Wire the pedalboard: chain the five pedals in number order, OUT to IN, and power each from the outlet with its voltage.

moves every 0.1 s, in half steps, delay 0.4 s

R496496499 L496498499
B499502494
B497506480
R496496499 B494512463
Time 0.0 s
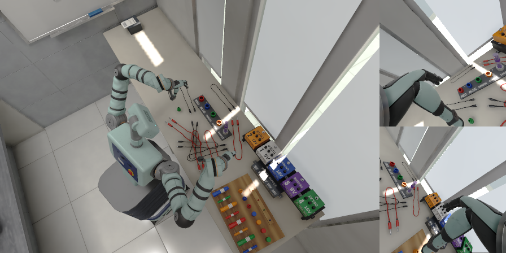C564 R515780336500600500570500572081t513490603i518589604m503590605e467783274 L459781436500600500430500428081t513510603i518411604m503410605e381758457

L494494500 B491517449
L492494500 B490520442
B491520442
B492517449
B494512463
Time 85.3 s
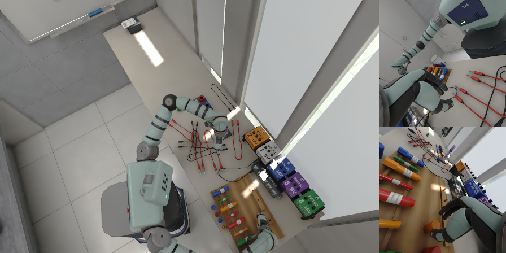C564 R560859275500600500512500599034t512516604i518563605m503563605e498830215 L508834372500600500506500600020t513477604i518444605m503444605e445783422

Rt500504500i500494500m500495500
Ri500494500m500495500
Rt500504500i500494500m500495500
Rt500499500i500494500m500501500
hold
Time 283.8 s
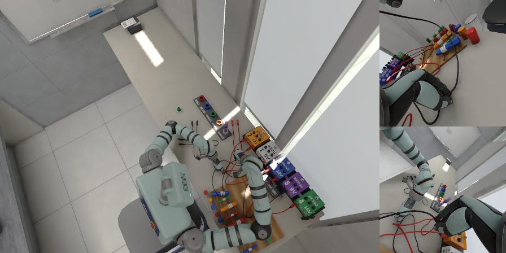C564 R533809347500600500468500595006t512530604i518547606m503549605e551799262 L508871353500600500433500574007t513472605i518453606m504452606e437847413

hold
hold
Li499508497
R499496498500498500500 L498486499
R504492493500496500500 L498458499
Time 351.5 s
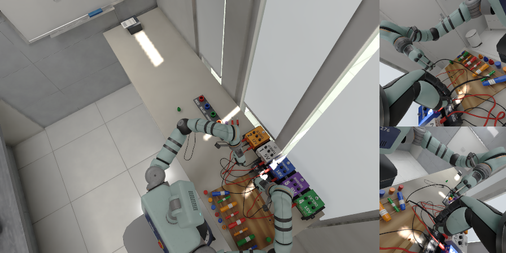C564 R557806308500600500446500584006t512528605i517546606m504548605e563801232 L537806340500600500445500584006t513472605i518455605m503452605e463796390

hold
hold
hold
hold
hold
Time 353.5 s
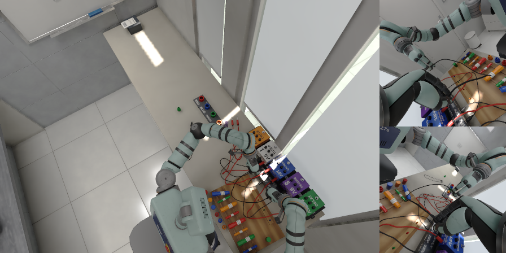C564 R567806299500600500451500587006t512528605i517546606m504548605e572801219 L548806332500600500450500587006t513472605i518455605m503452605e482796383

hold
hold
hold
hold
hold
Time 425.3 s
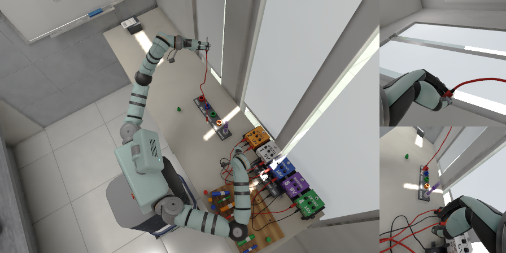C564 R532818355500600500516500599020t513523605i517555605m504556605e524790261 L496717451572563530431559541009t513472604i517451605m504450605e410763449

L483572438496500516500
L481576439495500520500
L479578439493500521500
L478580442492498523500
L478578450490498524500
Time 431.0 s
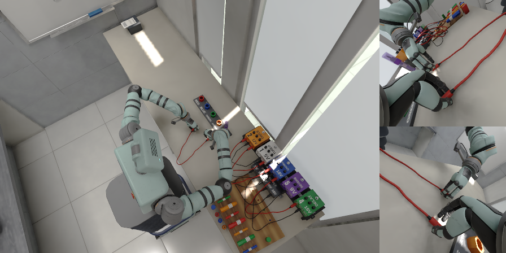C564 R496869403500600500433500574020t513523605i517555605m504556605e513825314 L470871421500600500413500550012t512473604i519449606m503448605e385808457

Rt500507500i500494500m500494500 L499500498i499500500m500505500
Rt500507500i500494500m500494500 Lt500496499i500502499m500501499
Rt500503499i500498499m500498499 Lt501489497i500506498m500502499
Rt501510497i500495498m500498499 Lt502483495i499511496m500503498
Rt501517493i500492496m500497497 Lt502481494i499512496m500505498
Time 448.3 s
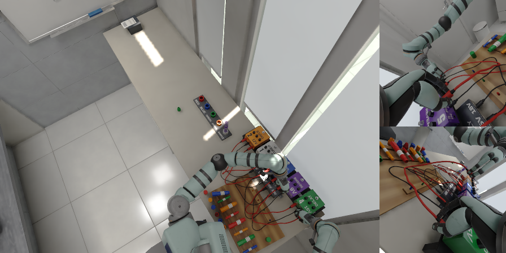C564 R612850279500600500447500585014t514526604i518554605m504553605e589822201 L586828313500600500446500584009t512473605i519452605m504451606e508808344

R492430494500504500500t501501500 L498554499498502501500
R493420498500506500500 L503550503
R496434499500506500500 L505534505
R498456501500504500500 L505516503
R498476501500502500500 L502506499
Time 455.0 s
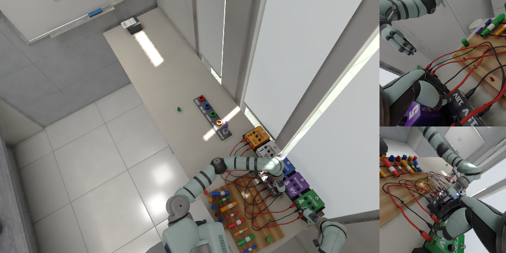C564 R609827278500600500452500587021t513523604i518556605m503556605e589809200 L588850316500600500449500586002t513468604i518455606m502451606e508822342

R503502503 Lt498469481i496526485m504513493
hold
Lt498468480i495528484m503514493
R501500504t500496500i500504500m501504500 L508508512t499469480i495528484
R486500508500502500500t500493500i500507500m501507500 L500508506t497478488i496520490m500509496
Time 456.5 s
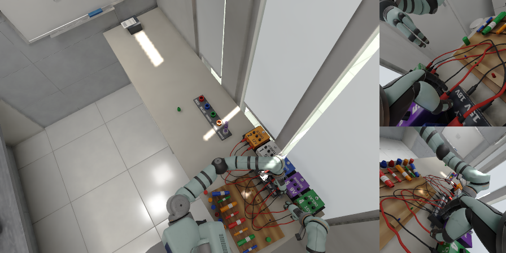C564 R591828284500600500457500590034t512516604i518563605m504563605e590812198 L589850317500600500448500586023t511479604i518443605m504444605e508821342

R429504522500504500500 L443422518500484500500
R429504522500504500500 L421432530500480500500m500501500
R427506520500506500500 L405446541500480500500e413472559
R427506520500506500500e493492529 L398460545498480501500
R429508520501506502500 L397472547499478502500
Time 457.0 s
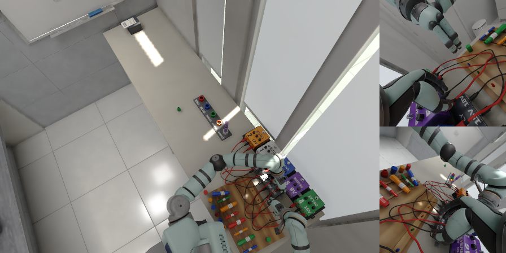C564 R572829290500600500462500593034t512516604i518563605m504563605e589811201 L584836317500600500445500583021t512477604i518445605m503443606e505815346

R431508519501506502500 L395478548499478502500
R431512519500506500500 L395482548499478502500
R431512519502506499500 L397484549501480502500
R431514519 L398488551500480500500
R434512518500504500500 L402490550498480501500
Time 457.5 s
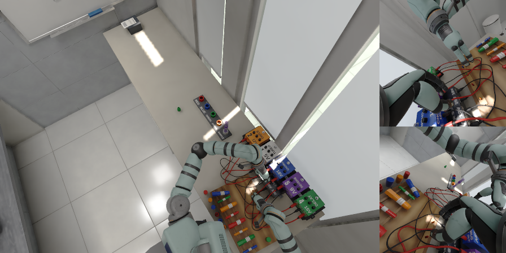C564 R553832296500600499468501595034t512516604i518563605m504563605e588808209 L560823328501600500429500571020t512477604i518445605m503444605e479807361

R440512515501506502500 L411492545499482502500
R455508510 L431494536501488502500
R471506506500502500500 L453496523501492502500
R486502502500502500500 L476498511
hold
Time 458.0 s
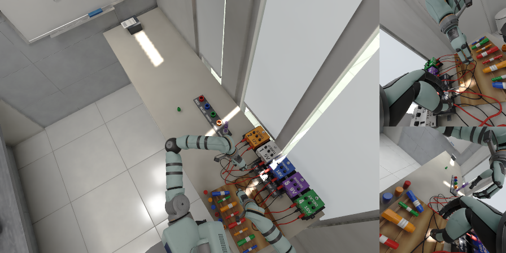C564 R534836301500600499472501596034t512516604i518563605m504563605e583807221 L532820342501600500417501555020t512477604i518445605m503444605e445799363

hold
hold
L497496497
hold
hold
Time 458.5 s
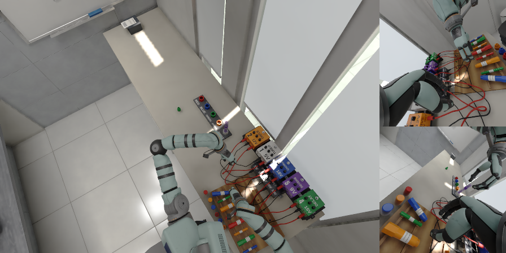C564 R526838304500600500475500597034t512516604i518563605m504563605e580806226 L521819348500600500413500549020t512477604i518445605m503444605e431791358

R501496496
hold
hold
R499498496
hold
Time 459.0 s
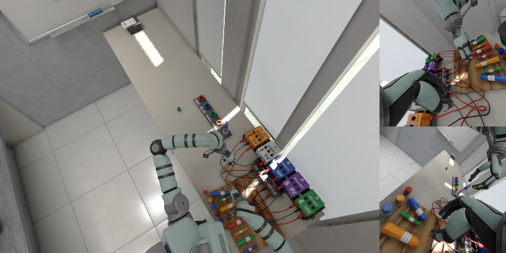C564 R526838304500600500475500597034t512516604i518563605m504563605e580806226 L521819348500600500413500549020t512477604i518445605m503444605e431791358

B498502498
B494509491
B488520482
B482530474
B477538466
B473545459
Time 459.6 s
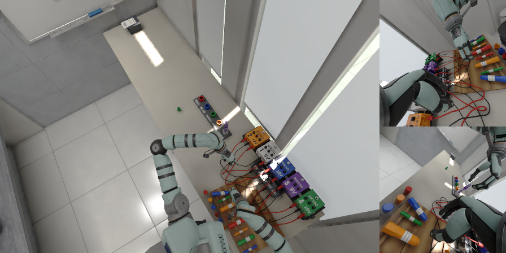C564 R527838303499600500475500597034t512516604i518563605m504563605e580806226 L521819347500600500413500550020t512477604i518445605m503444605e431791358

B470551455
B468554452
B467555451
B468554452
B470551454
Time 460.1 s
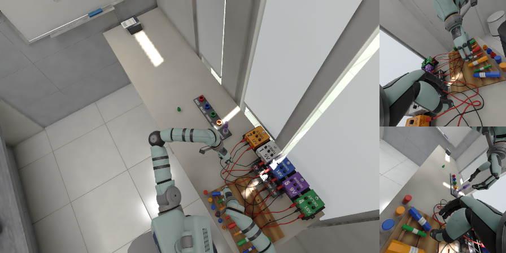C564 R515838306500600500487500599034t512516604i518563605m504563605e562806223 L515819351500600500420500560020t512477604i518445605m503444605e428791371

B473545459
B476539465
B481530473
B487521481
B494510490
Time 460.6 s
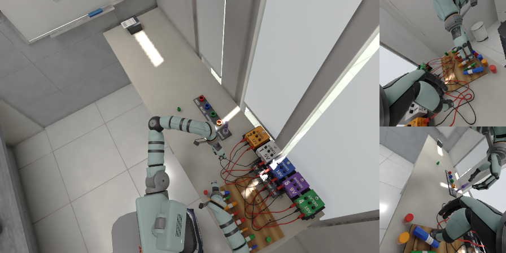C564 R500838313500600500506500600034t512516604i518563605m504563605e531806222 L508819357500600500432500574020t512477604i518445605m503444605e426792392

hold
hold
hold
hold
hold
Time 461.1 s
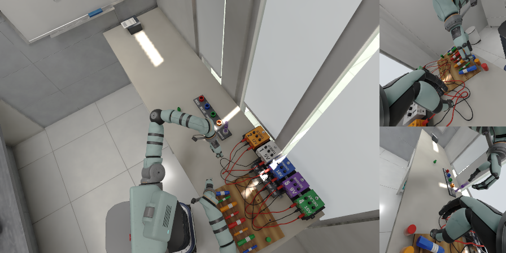C564 R494838316500600500513500599034t512516604i518563605m504563605e515806223 L505819360500600500438500579020t512477604i518445605m503444605e427792403

hold
hold
R497500497
R484512496
R472526497
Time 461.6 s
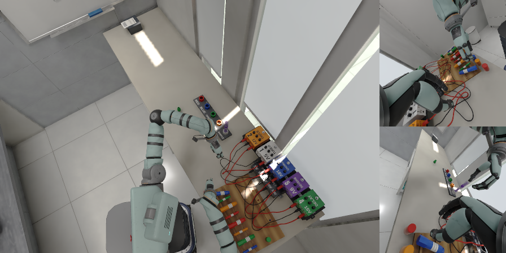C564 R494838316500600500513500599034t512516604i518563605m504563605e515806224 L506819359500600500438500578020t512477604i518445605m503444605e427791403

R473540499
R481552499500498500500
R489556497
R491558496
R493558496
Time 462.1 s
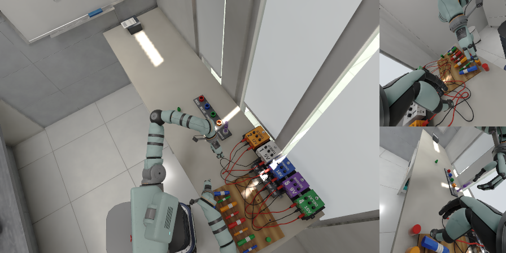C564 R491842316500600500513500599034t512516604i518563605m504563605e515808224 L506819359500600500438500579020t512477604i518445605m503444605e427791403

R495554497
R498544499
R498530499t500502500i500498500m500498500
R498514499501500498500t500504500i500496500m500496500
R499502498i500496500
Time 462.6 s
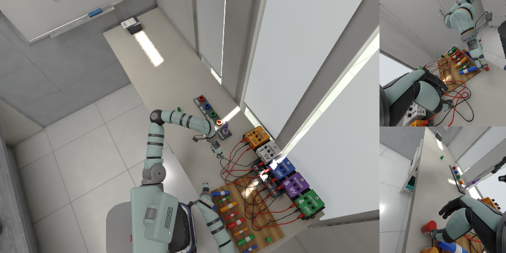C564 R489859316499600500512500599034t512516604i518563605m504563605e515819224 L506819359500600500438500579020t512477604i518445605m503444605e427791403

R499498496500500500500t500504500i500496500m500496500
Ri500496500m500496500
R498496499t500503500i500496500
Rt500503500i500496500m500496500
Rt500503500i500496500m500496500
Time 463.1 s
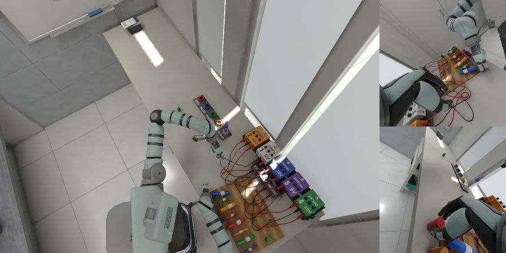C564 R488865316500600500512500599027t513519604i518559605m504560605e514825224 L506819359500600500438500579020t512477604i518445605m503444605e427791403

Rt500499500i500496500
Rt500502500i500499500m500501500
Rt501507499i500498499m500501500
R499494498t501512497i500496498m500499499
R499476498i500495498m500497499
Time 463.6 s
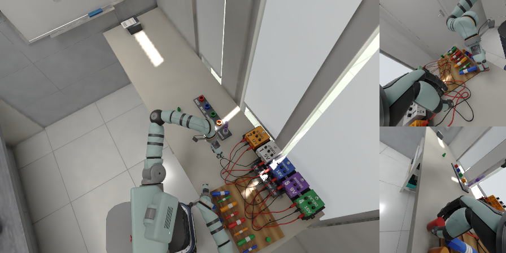C564 R488865316500600500512500599020t513522604i518554605m504555605e514825224 L506819359500600500438500579020t512477604i518445605m503444605e427791403

R501454496t500506499
R516430483
R539420467i499495499e508454462
R564440447t500507498
R583468434t501509498i499495499m500497499
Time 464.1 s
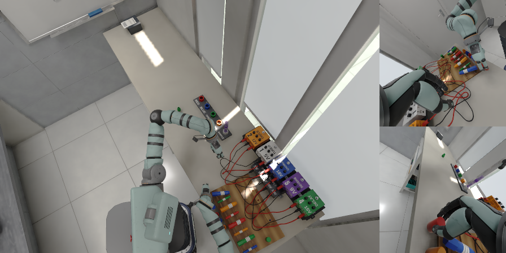C564 R489861316500600500512500599018t513524604i518554605m504556605e514823224 L506819359500600500438500579020t512477604i518445605m503444605e427791403

R592486427t501510497i500494498
R595494424i500493498m500496499
R594498426
R594498426
R593498425
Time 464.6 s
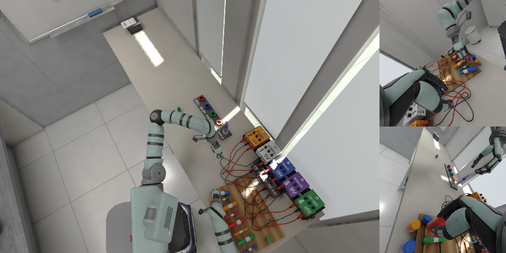C564 R505848303500600500512500599018t513524604i517553605m504555605e516814211 L506819359500600500438500579020t512477604i518445605m503444605e427791403

R593498425
R594498426
R594496426
R593500425
R592504427
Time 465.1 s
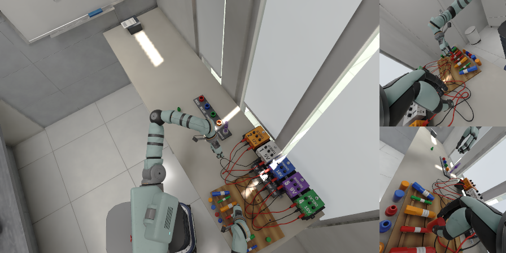C564 R531847283499600500512500599017t513524604i518553605m503555605e512817192 L506819359500600500438500579020t512477604i518445605m503444605e427791403

R580526437
R564550447
R537562469
R510560491
R498540501t501508498i499495499m500497499
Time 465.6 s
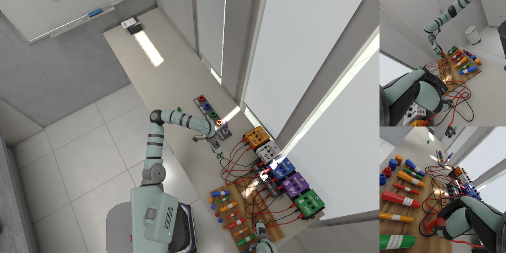C564 R558849264499600501512499599017t513524604i518553605m503555605e510818186 L506819359500600500438500579020t512477604i518445605m503444605e427791403

R496518501t500506499i499496499
hold
R498500499t500507498
Rt501509498i500495499
Rt501510497
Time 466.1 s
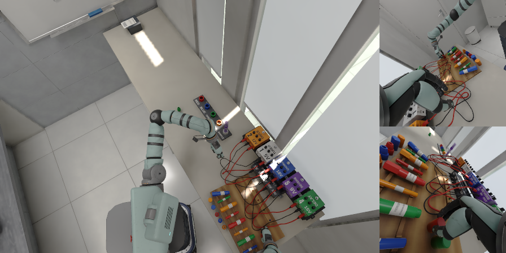C564 R565863258500600500512500599018t513524604i518553605m503555605e510826187 L506819359500600500438500579020t512477604i518445605m503444605e427791403

Rt501508498
Rt500503500i500499500m500499500
Rt500499500i500501500m500501500
Rt500499500i500502500m500502500
Rt500498500i500502500m500502500
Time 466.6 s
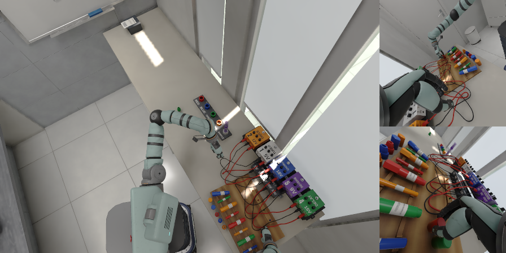C564 R565863258500600500512500599017t513523604i517553605m503554605e509826187 L506819359500600500438500579020t512477604i518445605m503444605e427791403

Rt500498500i500503500m500503500
R498492499t500496500i500506500m500504500
R498474499m500504500
R492456502t500499500i500503500m500502500
R464450520t500497500i500504500m500503500
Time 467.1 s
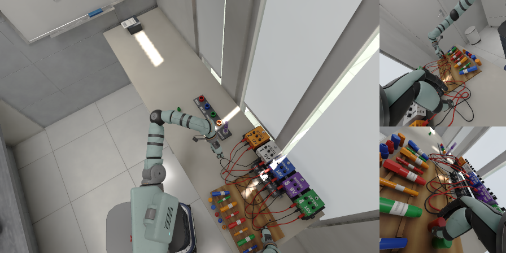C564 R565863258500600500512500599022t513521604i518555605m503556605e509826187 L506819359500600500438500579020t512477604i518445605m503444605e427791403

R434454541m500503500
R413470555
R403484564
R400490565
R400492565
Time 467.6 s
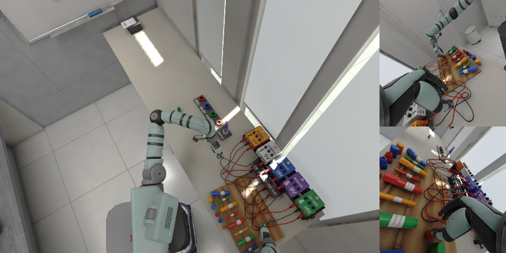C564 R560855261500600500512500599031t512517604i518562605m503561605e510822186 L506819359500600500438500579020t512477604i518445605m503444605e427791403

R400494565
R400494565
R399494563
R399496563
R405498561
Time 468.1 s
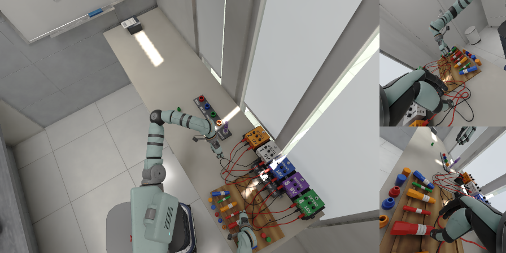C564 R534852279501600500512500599035t512516604i518563605m503563605e510820186 L506819359500600500438500579020t512477604i518445605m503444605e427791403

R413498555
R425500545
R443504534e505510548
R473510522
R497514513
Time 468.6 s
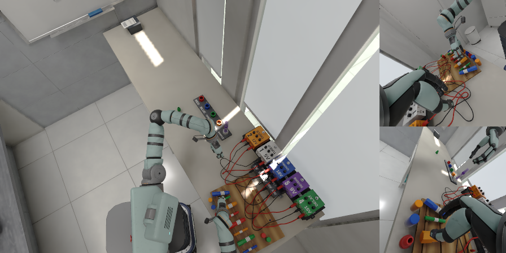C564 R507851296500600500512500599035t512516604i518563605m503563605e514817199 L506819359500600500438500579020t512477604i518445605m503444605e427791403

R505510505
R502502499
hold
hold
R487506499
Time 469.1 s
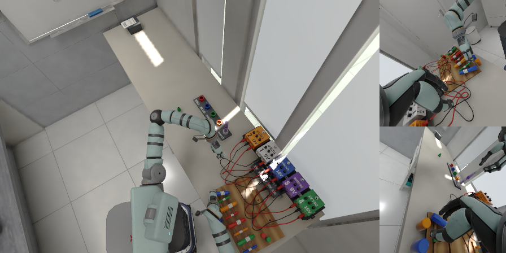C564 R498854304500600500512500599035t512516604i518563605m503563605e515819210 L506819359500600500438500579020t512477604i518445605m503444605e427792403

R480520501
R484532500
R489536499
R493532498
R497522497t500503500i500497500m500498500
R499510498t500506500i500494500m500495500
